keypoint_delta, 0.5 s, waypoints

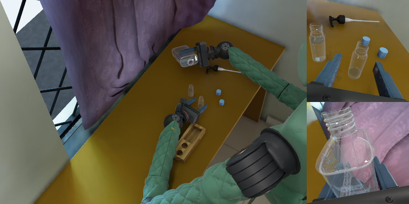R 55 1676 1421, -99 10 -10, -14 -87 48, 49. L 129 1817 1249, 62 31 72, 76 1 -66, 58. Base. Camera 1860, -4 82 57, 100 5 0

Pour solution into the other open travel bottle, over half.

R500500500499491505502508495 L513511514499502501499501501 B500500500
